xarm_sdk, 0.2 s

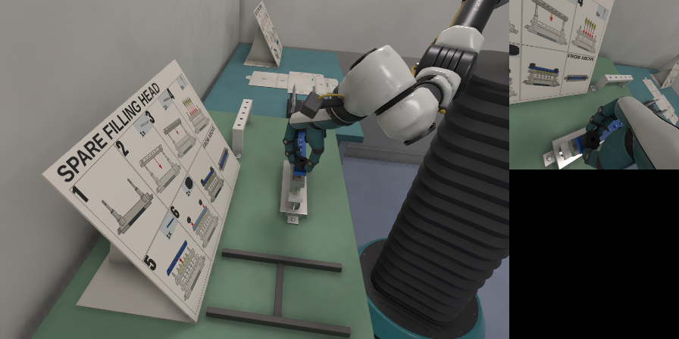R 561 -334 135, 0 1 -100, -34 -94 -1, 22, tips 13 28 124, 24 64 125, 6 65 125, -10 42 56, -22 42 51. Base. Camera 1023 -122 470, -66 -46 -59, -60 79 6
arm.set_servo_cartesian([561.0, -334.3, 134.9, -179.7, 0.0, -19.8])
arm.set_gripper_position(194)
arm.move_thumb(13.1, 27.6, 124.5)
arm.move_index(23.7, 64.3, 125.3)
arm.move_middle(5.5, 64.7, 124.9)
arm.move_ring(-9.9, 42.2, 56.1)
arm.move_little(-21.8, 42.0, 50.7)
base.move(0.0, 0.0, 0.0)

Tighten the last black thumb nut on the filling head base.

arm.set_servo_cartesian([560.1, -334.2, 135.0, -179.3, 0.7, -20.2])
arm.set_gripper_position(62)
arm.move_thumb(17.0, 43.6, 120.4)
arm.move_index(22.6, 57.5, 123.4)
arm.move_middle(6.0, 58.7, 122.5)
arm.move_ring(-10.0, 42.4, 56.0)
arm.move_little(-21.4, 42.0, 50.5)
base.move(0.0, -0.1, 0.0)
